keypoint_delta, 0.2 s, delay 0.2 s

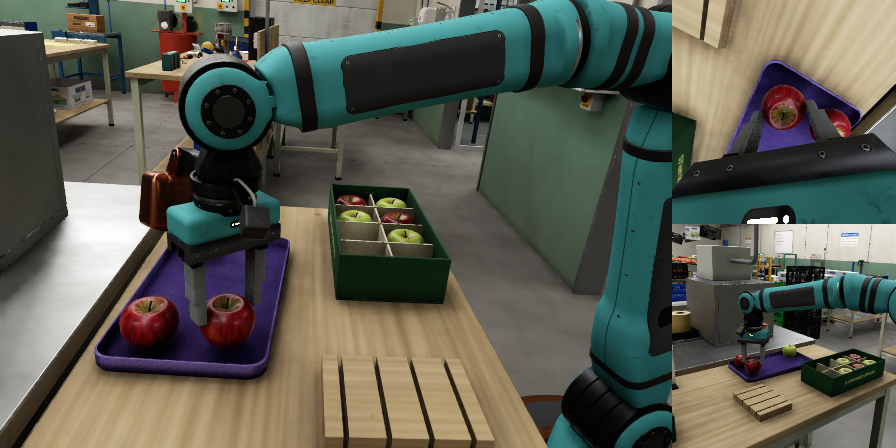R -100 309 486, 0 100 0, -74 0 -68, 59. Camera 1238, 3 39 92, 100 -8 0

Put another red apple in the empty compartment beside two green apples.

R510423516497500498504500503
